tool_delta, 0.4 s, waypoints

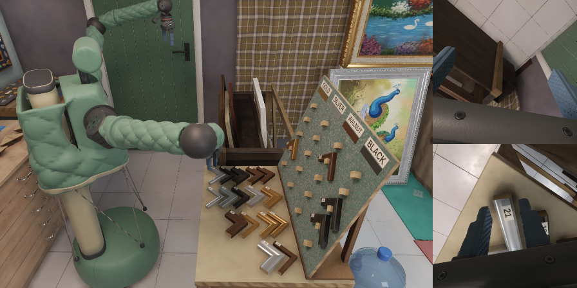R -30 922 1238, -1 100 0, 72 1 70, 33. L -303 449 1905, 0 100 0, -47 0 88, 110. Base. Camera 1689, 0 54 84, 100 1 0

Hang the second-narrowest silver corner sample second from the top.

R500501512500500500500 L500500500 B500500500
